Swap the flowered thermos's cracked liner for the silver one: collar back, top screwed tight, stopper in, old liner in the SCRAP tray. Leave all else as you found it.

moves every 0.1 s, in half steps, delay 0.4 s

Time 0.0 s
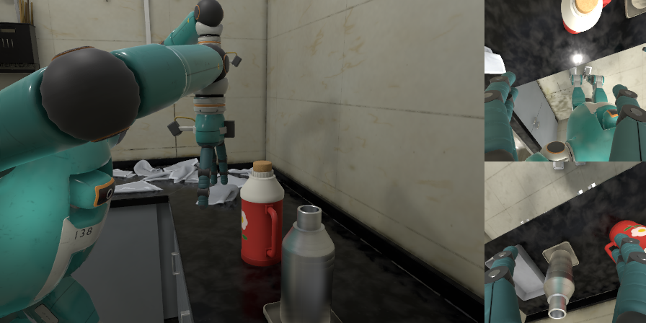C513 R485548412501600500512500599126t500425646i512574647m488574647e461502342 L477513484500600500489500401126t500575645i512426647m488426647e437475544

hold
R500492500e502506502 L498492500e491486497
R500476500500500498500e505508503 L496478501500500498500e474460492
R498458500e501498508 L496460499e463434486
R498446500500500498500e497484509 L496446499500500498500e458422483
R498440500500500498500e494476511 L496440499e458420479
R498452500e490474510 L498452500e464428480
R500460500e487472508 L498460502e468432481
R502462500e483474509 L500464500e470434479
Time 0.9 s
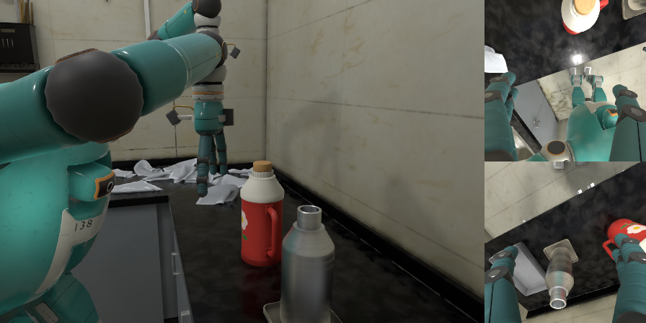C513 R485541412502600500512500599126t500425646i512574647m488574647e462502343 L476506484502600499489499401126t500575645i512426647m488426647e433467543

R502470500e482480511 L504470499e483444483
R502490500500500502500e479490510 L508488499500500502500e498462490
R504508501501500504500e491510508 L510506500501500504500e509488496
R504512501
hold
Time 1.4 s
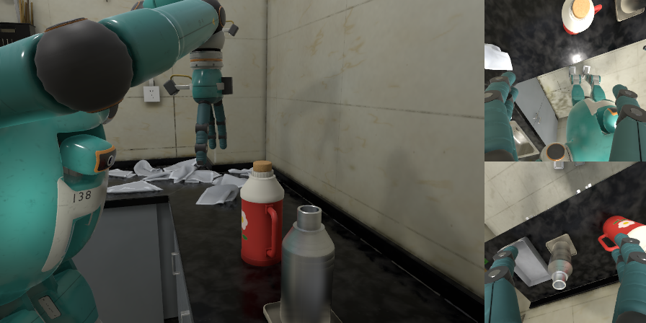C513 R485528412503600500512500599126t500425646i512574647m488574647e459495346 L476493484502600499490499401126t500575645i512426647m488426647e423447537

hold
hold
B500500501
B501500508
B501500519
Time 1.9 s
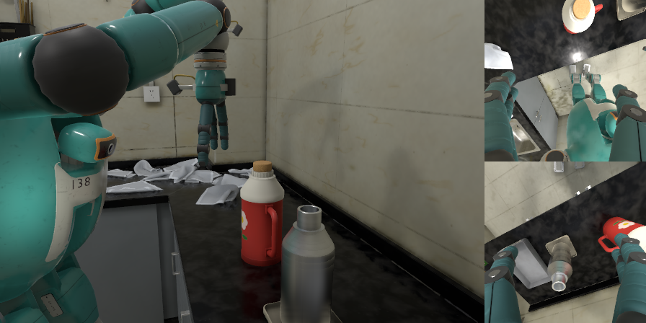C513 R486529412500600500512500599126t500425646i512574647m488574647e457495347 L478493484500600500490500401126t500575645i512426647m488426647e424443535

B502500532
R498498500 B503500543
B504501552
B505501560
B505500568
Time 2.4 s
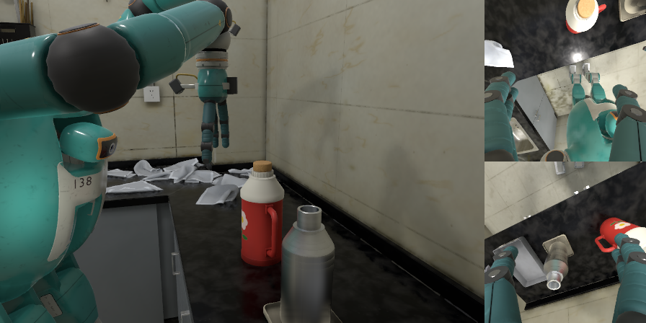C513 R487529416501600500508500600126t500425646i512574647m488574647e459495349 L476493488500600500494500400126t500575645i512426647m488426647e421443537

B506500573
B506501575
B506501576
B505501575
B505501572
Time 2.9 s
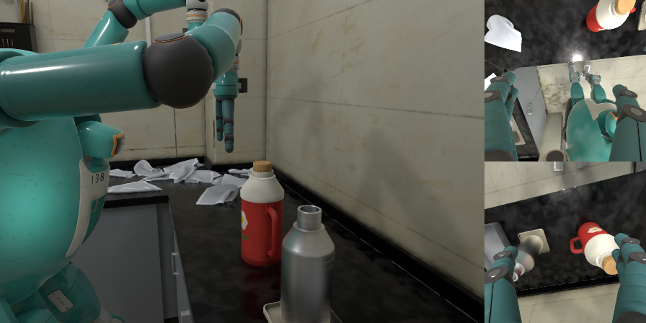C513 R491529445501600500483500599126t500425646i512574647m488574647e483495374 L463493511500600500519499402126t500575645i512426647m488426647e397443545

B505500567
B505500560
B504500552
B503500542
B502500531
